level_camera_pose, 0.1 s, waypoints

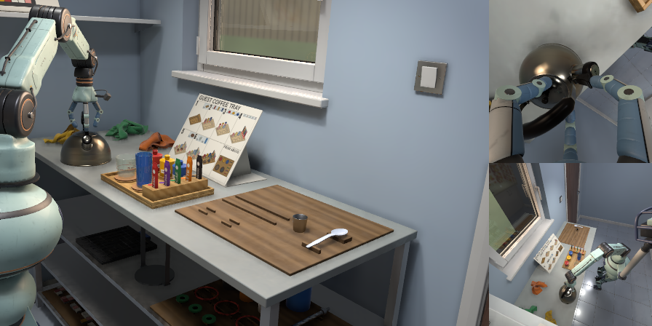R -583 406 1820, 0 100 -1, -64 -1 -77, 67, tips 0 -41 146, 37 21 147, -35 20 146. Base. Camera 560, 1 28 96, 100 -5 0
R354602705500600499436499423067t500500500i500500500m500500500 B500500500

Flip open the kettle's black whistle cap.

R352602711500600499436499423066i499499500m500501500
